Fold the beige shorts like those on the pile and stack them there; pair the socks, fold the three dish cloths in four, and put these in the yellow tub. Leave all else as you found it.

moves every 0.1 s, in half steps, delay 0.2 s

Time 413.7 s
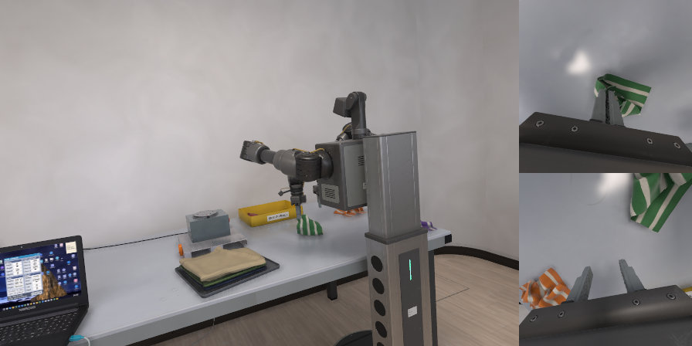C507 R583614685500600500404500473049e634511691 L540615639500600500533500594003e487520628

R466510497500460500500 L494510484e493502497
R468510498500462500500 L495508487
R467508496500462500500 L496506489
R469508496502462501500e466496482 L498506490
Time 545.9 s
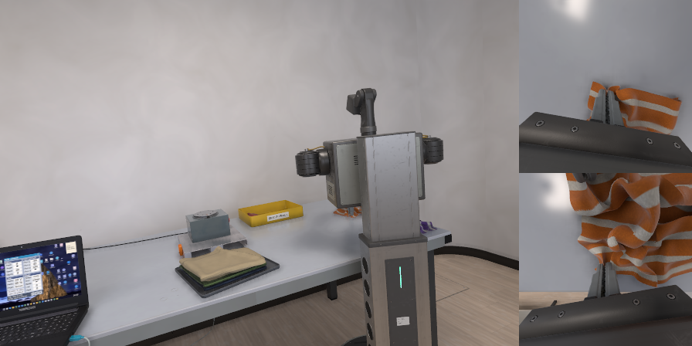C507 R655635720496600497445500583003e678541667 L626635702504600502452500588003e583547659

R500430500500506500500 L479430493e459444516
R500434500499506497500 L470434493497504501500e456430515
R499436502499506497500 L466436493497506501500e458428509
R498436499501508498500 L461436493499508502500e460434506
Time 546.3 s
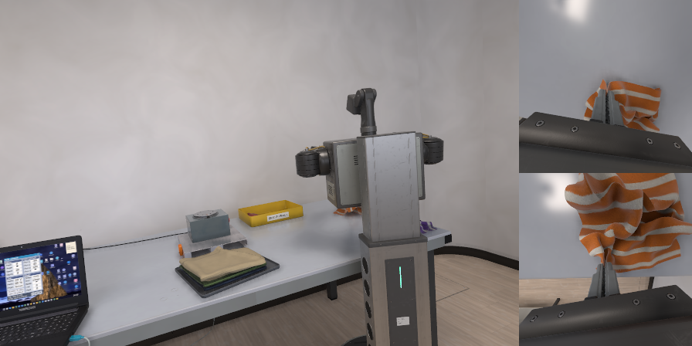C507 R655620720496600498447500585002e681529667 L622620701504600502454500589003e574533663

R495438496501512498500 L460438492499510502500e459438503
R492442494501514498500 L457442493499512502500e461438499
R486442491499514497500 L453444496497512501500
R480448486499514497500 L451448497497512501500
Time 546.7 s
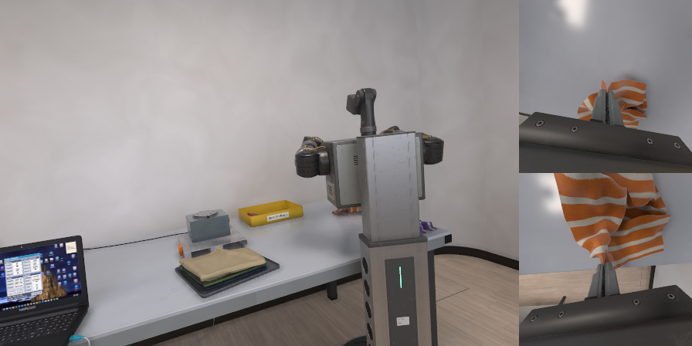C507 R655609719497600499453500588002e682523666 L616609700503600502459500591003e567523664

R476448485500514500500 L450448499499512502500
R475446482500516500500e496458489 L449446501499514502500e460450492
R478446481501516498500e490452489 L449446501499514502500e465442486
R475444482501516498500e486452487 L449444501499514502500e466442484
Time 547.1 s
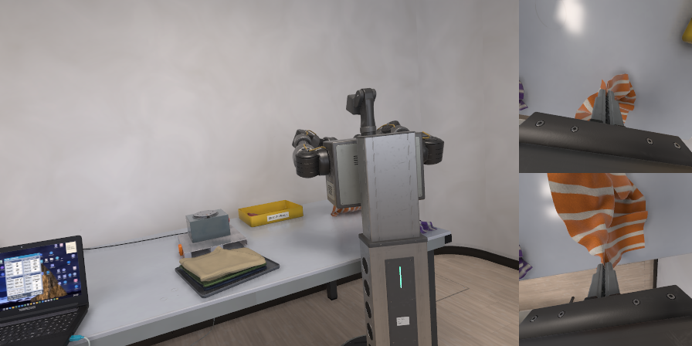C507 R651598717498600499462500592002e681516665 L606598700502600501467500594003e558513663

R472444480500518500500e484450486 L451444501499514502500
R470444479498518499500 L450444503499514502500
R469448477498518499500e481456484 L449448505499516502500
R467452476500518500500e483458483 L446452506500516500500
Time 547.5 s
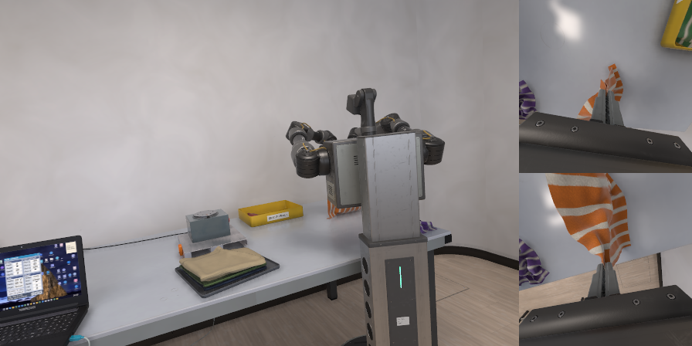C507 R645586713499600500473500596002e680506662 L596586700501600501477500597003e550502660

R463458474501520498500e483464483 L445458505500516500500
R454464470500522500500e478468485 L440464505499520502500
R449470467500524500500e475472486 L439472509499522502500
R456480471500522500500 L447482509499518502500
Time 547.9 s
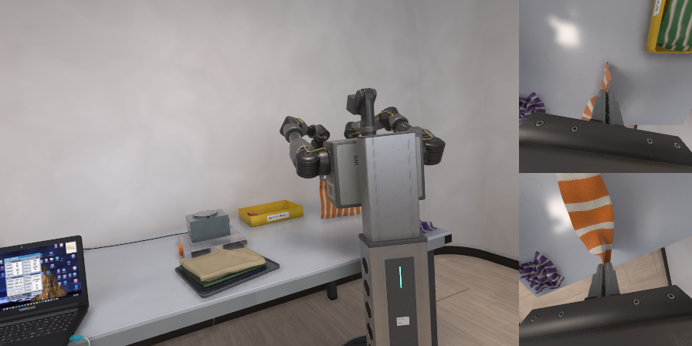C507 R638577708500600500486500599002e676498659 L585577701501600500488500599003e542495657

R466488478500516500500 L462488506500512500500
R484496488 L479494503500506500500
R495498496
hold
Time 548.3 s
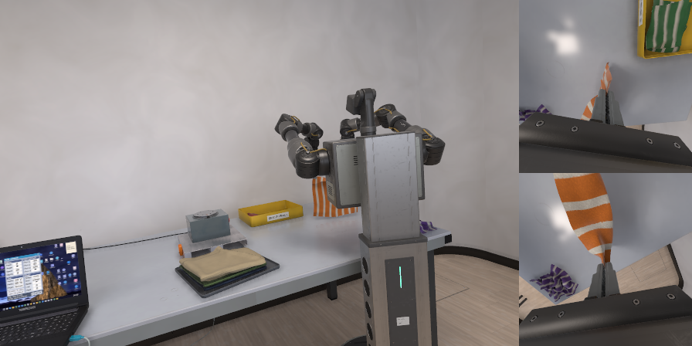C507 R630573703500600500499500600002e672494656 L575573702501600500500500600003e536491654

hold
R500500500500502500500
hold
hold
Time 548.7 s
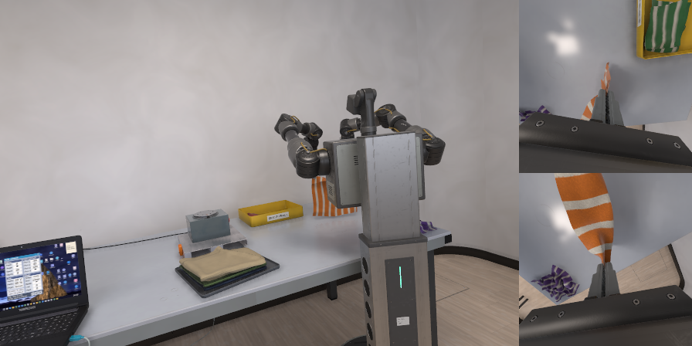C507 R630573703500600500500500600002e672493656 L575573702500600500500500600003e536491654

hold
hold
hold
hold
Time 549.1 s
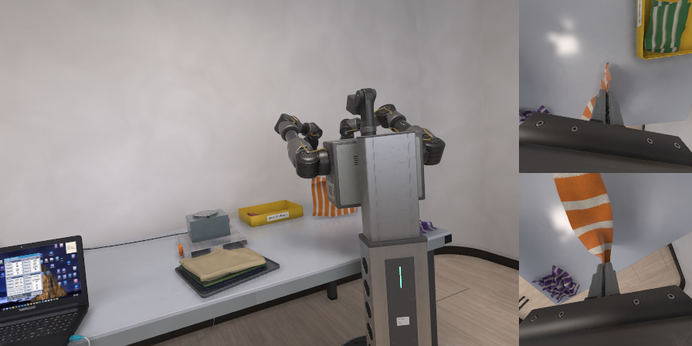C507 R630573703500600500500500600002e672494656 L574573702500600500500500600003e536491654

hold
hold
hold
hold
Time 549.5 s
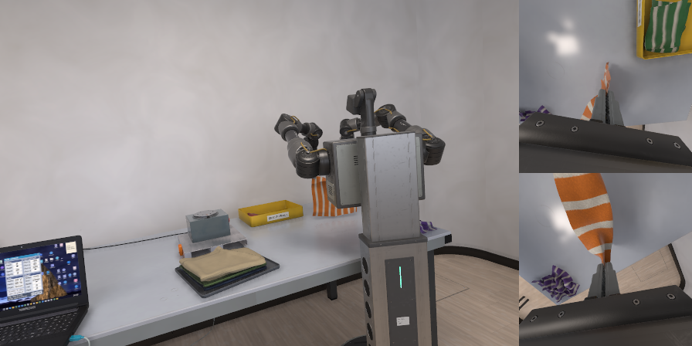C507 R630573703500600500500500600002e672494656 L574573702500600500500500600003e536491654

B500500501
B501500510
B504500526
B507500543
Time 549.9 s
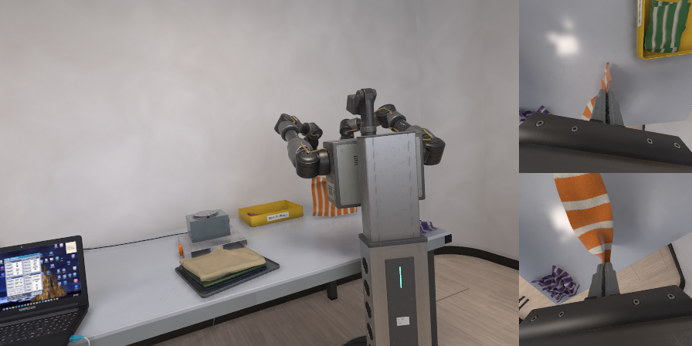C507 R630573703500600500500500600002e672494657 L574573702500600500500500600003e536491654

R493502501 L493502501 B509500556
R491502500 B510501567
L495500497 B510501573
B510501570
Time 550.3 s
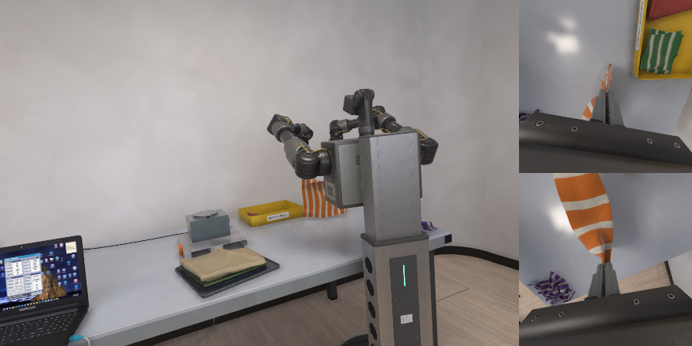C507 R606574707499600500484500599002e654494668 L551574698500600500484500599003e520491644

R501498498500498500500 B510501564
B509501556
R504500502 L504500502 B506500542
L504500502 B504500525
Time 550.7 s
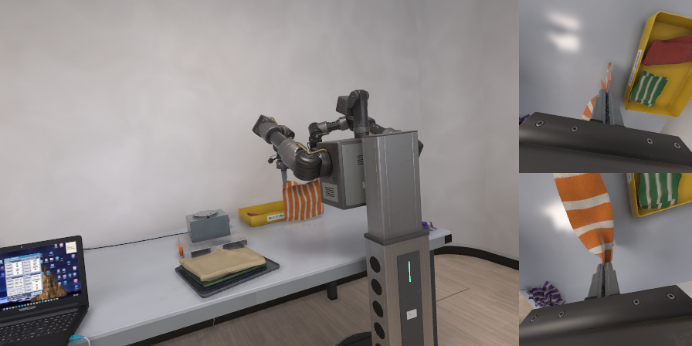C507 R579573707500600500467500594002e636494676 L527573688500600500467500595003e507491632

hold
R507498499 L508496502
L505498503
hold
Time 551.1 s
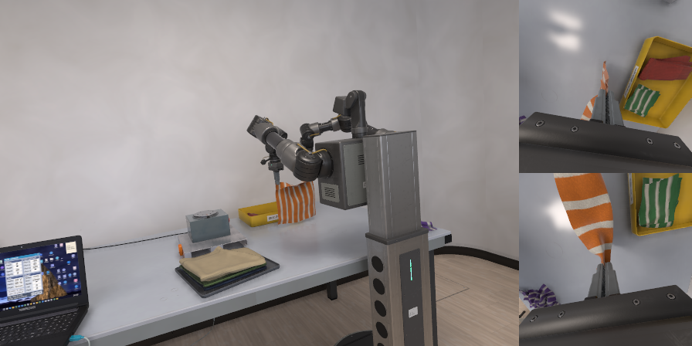C507 R569573706500600500461500592002e626494680 L518574684501600500461500592003e501491625

hold
hold
R500498500
hold
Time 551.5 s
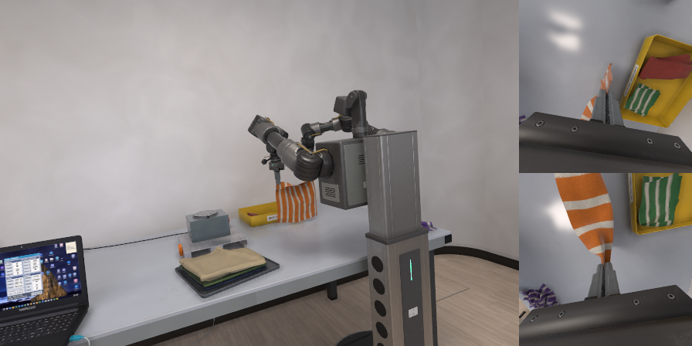C507 R570573706500600499461500592002e627494680 L519573685500600500462500592003e502491625

hold
hold
hold
hold
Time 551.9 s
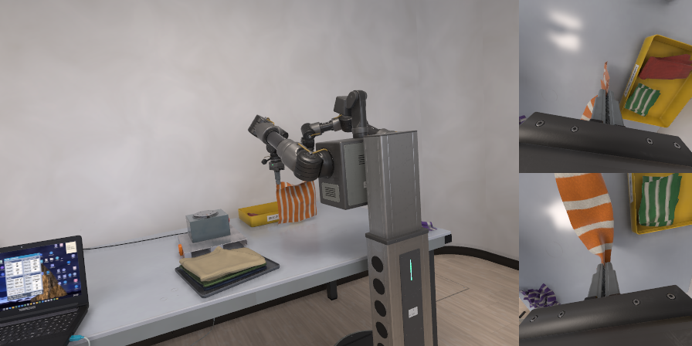C507 R570573706500600500461500592002e626494680 L519573685500600500462500592003e502491626

hold
hold
hold
hold
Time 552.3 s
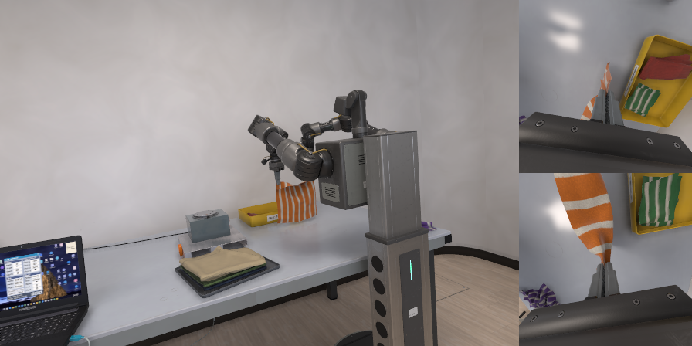C507 R570573706500600500461500592002e626494680 L519573685500600500462500592003e502491626

hold
hold
hold
hold
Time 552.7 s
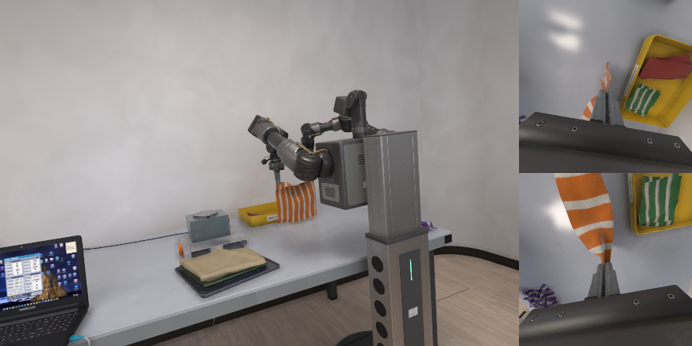C507 R570573706500600500461500592002e626494680 L519573685500600500462500592003e502491626

R509508491e512494503 L503508488
R517520482e525492507 L505520476
R527532471e537498515 L507532461
R530540463500500500500 L508538453
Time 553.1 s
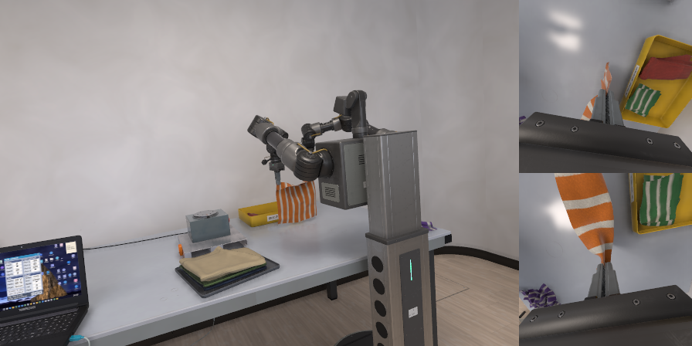C507 R572575705500600500461500592002e629493680 L520575683500600500462500592003e500491625

R530544459 L512542450
R526544455 L515544449
R522544453 L518546451
R520544452 L520546452
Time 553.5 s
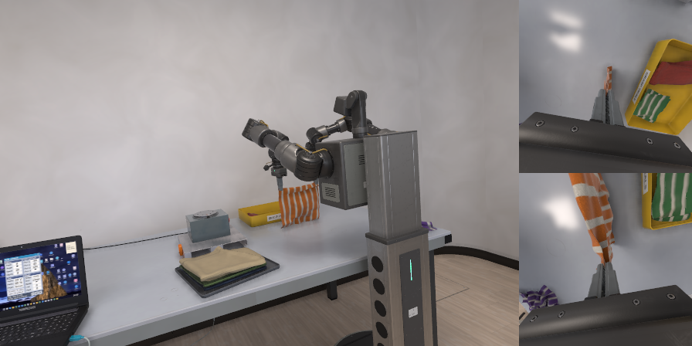C507 R577583698500600500461500592002e635494684 L522582674500600500462500592003e494494622

R521548450 L522546453
R520546452 L520546452
R518546451 L520546452e488520501
R519548454 L520548452
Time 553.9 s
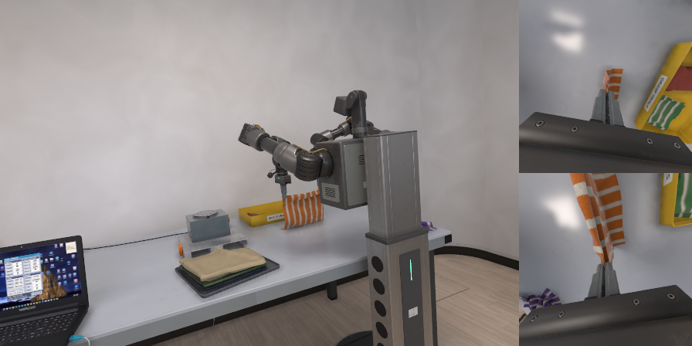C507 R581592688500600500461500592002e639499687 L526592665500600500462500592003e489499621

R519548454 L519546454
R519548454 L519548454
R519548454 L519548454
R519548454 L519548454
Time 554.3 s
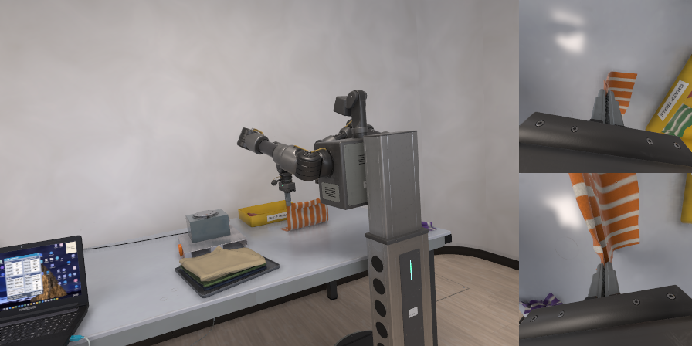C507 R585603678500600500461500592002e639507690 L530603654500600500462500592003e486505622

R519548454 L519548454
R520550452 L519550454
R519550454 L519550454
R519548454 L519548454e508534517
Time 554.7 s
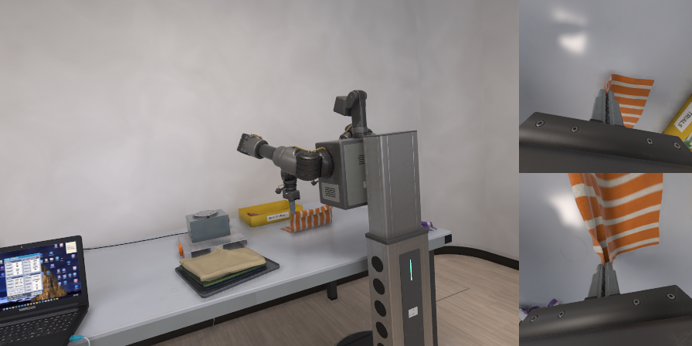C507 R589611669500600500461500592002e638512692 L534611646500600500462500592003e485511624

R519546454 L519546454
R520544452 L520544452
R522544453 L521544450
R522544448 L522544448
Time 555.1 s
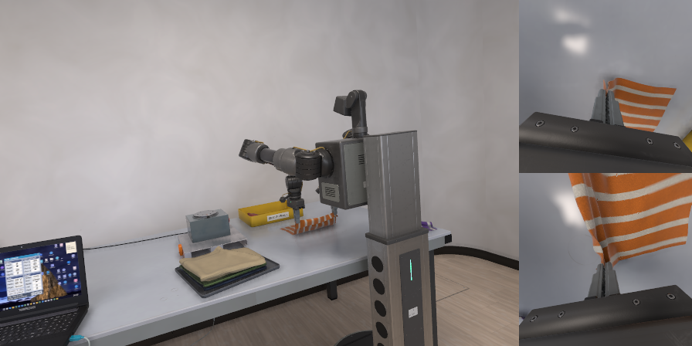C507 R593621660500600500461500592002e634520692 L537621637500600500462500592003e486518627

R523542447 L521542446
R522538448 L522538448
R515538467 L513538467
R505538489 L504538491
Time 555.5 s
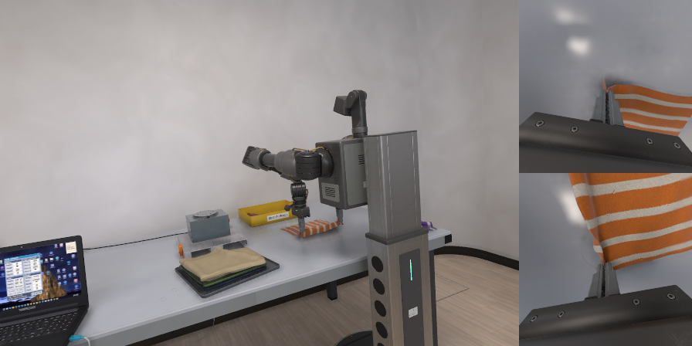C507 R598631649500600500461500592002e628531691 L542631625500600500462500592003e490530632

R494532513 L494532513e497522501
R491522520 L491522520e495508497
R494512517 L493510515e496502500
R499504506 Le495504497
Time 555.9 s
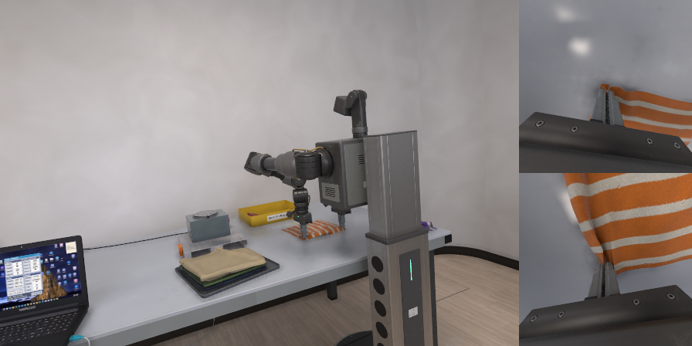C507 R598637648500600500461500592002e628536691 L542637625500600500462500592003e491535632

L500498500500498500500
hold
hold
R501500498 L501502498
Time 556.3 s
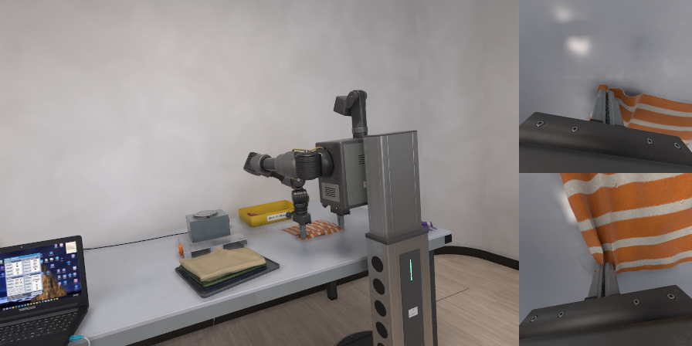C507 R597638650500600500461500592002e629537692 L542638626500600500461500592003e490536632

R502502496 L503504493
R503504495 L506508487
R503504493 L507508481
R504502495 L507508481499500502500
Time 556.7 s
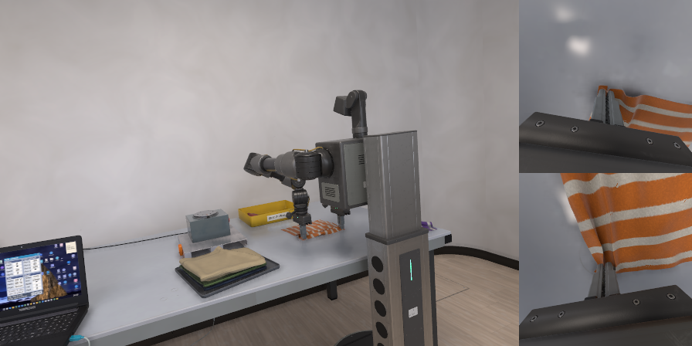C507 R597638649500600500461500592002e628538692 L542638626500600500461500592003e490536632

R503502497 L505506485
L503504488
L502504492
hold
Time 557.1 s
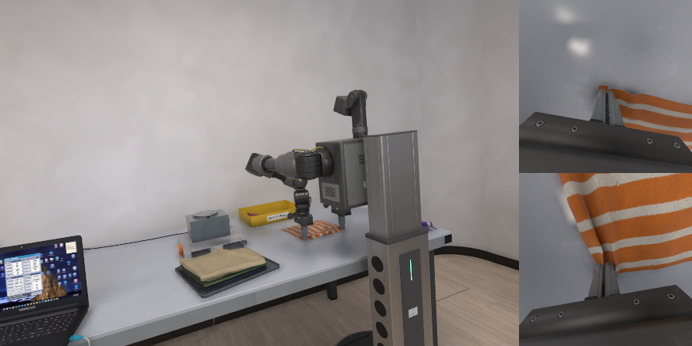C507 R598638648500600500461500592002e628538692 L543638623499600500461499592003e492537633

hold
hold
R503502493501500498540 L502504490500500500540
R510502478501500498540 L506502478500500500540
R516502466501500498540 L511502467498502499540
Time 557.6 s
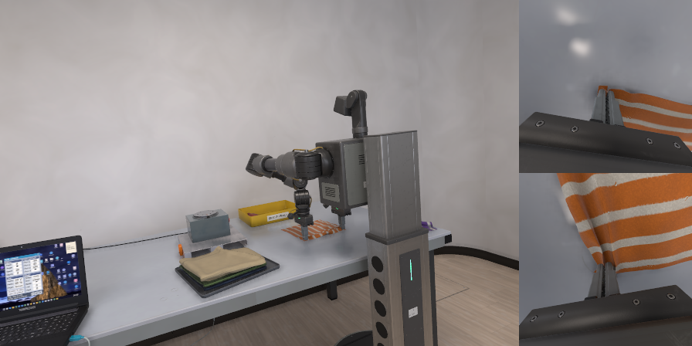C507 R598638648500600500461500592002e628538692 L543638622500600500461500592003e493537634

R518500462500500500540 L512502464498502499540
R513500471500500500530 L509502471500500500530
R508500484 L505502485500500500500
hold
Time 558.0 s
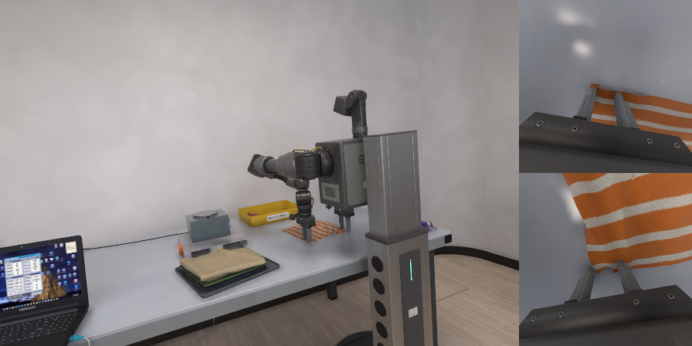C507 R601638642500600500461500592049e624540690 L546638616500600500462500592040e495539635

hold
hold
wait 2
R499486502500502500490 L499490502
R498472504 L498478504500498500500
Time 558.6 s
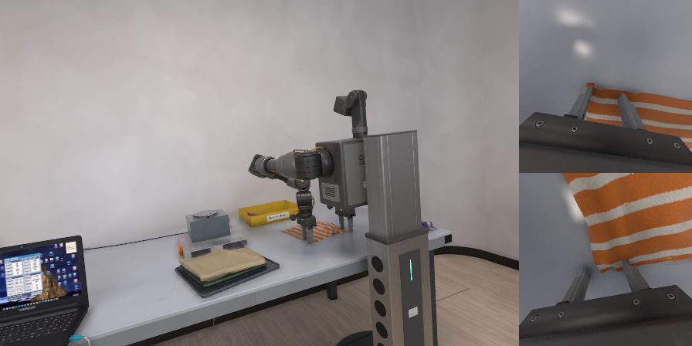C507 R602638641501600500461500592058e623540689 L546638615500600500462500592048e496540636

R496458509499498502500 L498464510
R492454518 L494458517500496500500
R484456534500496500500 L488456530500496500500
R477464549500496500500 L482462538500496500500
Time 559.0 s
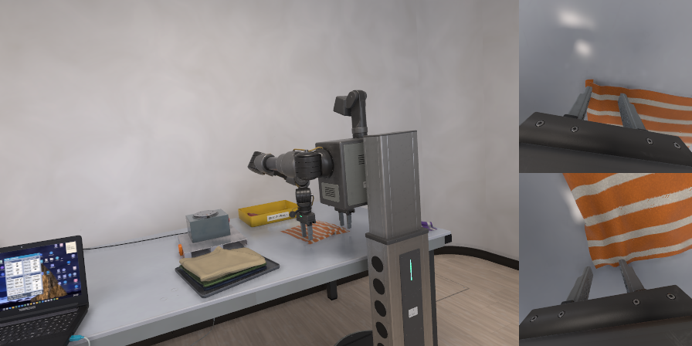C507 R601631643500600500461500592048e625533690 L545632617500600500460500592048e495533635

R474476556500496500500 L478474543500496500500
R474486556500496500500 L477486545500496500500
R475496554500494500500 L479494545500496500500
R475500554e517490506 L480500544500494500500
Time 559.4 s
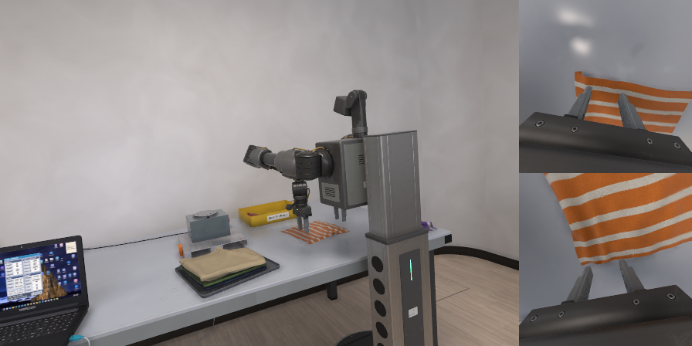C507 R596626652500600500459500591048e630528692 L542627624500600500458500591048e491526632

R474504556502496501500 L477504545500494500500
R475508554502496501500 L478506543500494500500
R479510545500496500500 L481508535e494498493
R486508535500496500500 L486506526
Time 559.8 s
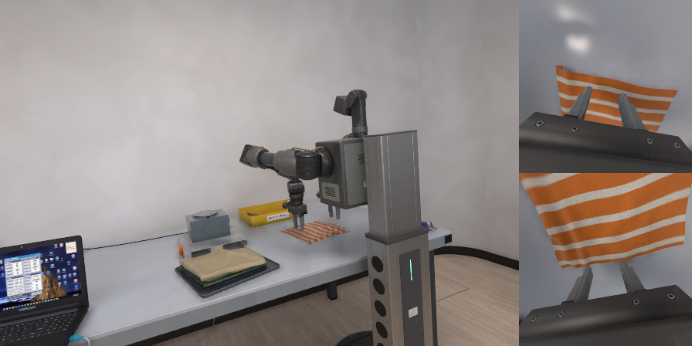C507 R591626663500600500456500590048e634526693 L537627633500600500455500589048e486525628

R493504519
L497498505502498501500
hold
hold
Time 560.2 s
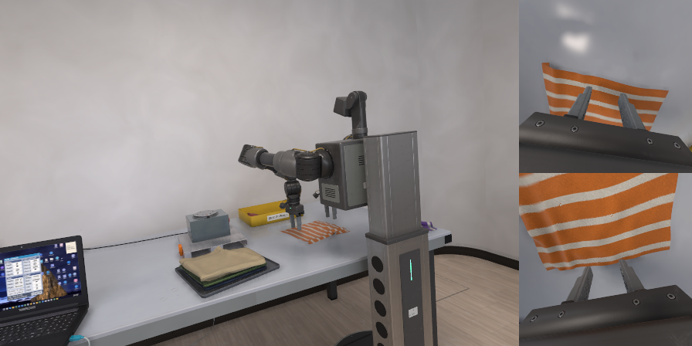C507 R589627669500600500454500589048e635527694 L535628638500600499454501589048e485525627

hold
R501510498 L502510501
R502522496 L503522499
R502536496 L501536498
R502542496 L500542500500502500500
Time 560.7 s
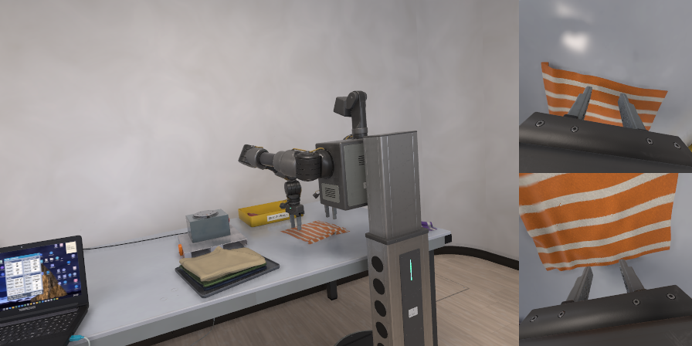C507 R589628669500600500454500589048e635528694 L535628638500600500453500588048e485525627

R502536496 L500536500
R502526496 L503526499
R501512498 L502512501
L500504500
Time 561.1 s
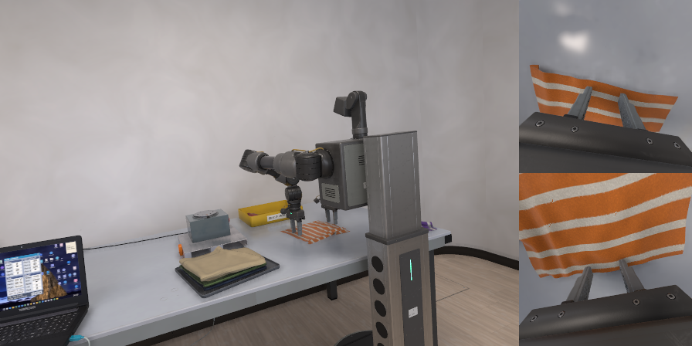C507 R589635668500600500454500589048e634534694 L535636638500600500454500589048e485532628

R500500500
hold
hold
R500502500 L500502500
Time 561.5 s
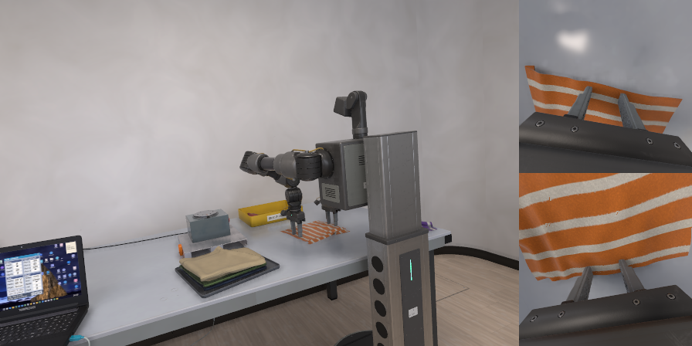C507 R589637668500600500454500589048e634535694 L535637638500600500454500589048e486534628

R500506500 L500508500
R500510500 L500512500
R500512500 L500512500
R500512500500498500500 L500512500
L500510500
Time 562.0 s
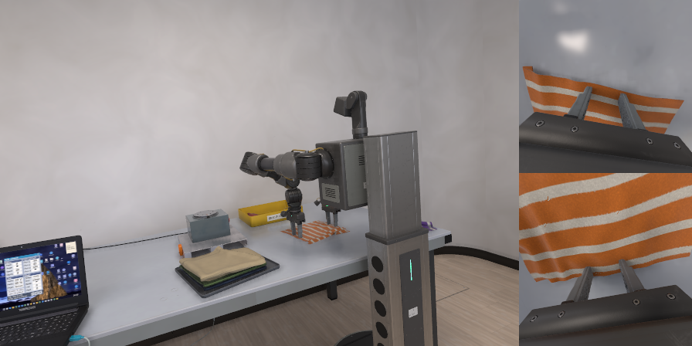C507 R589638668500600500454500589048e633536694 L535638638500600500454500589048e486535628

L500508500
R500508500 L500506500
R500506500
hold
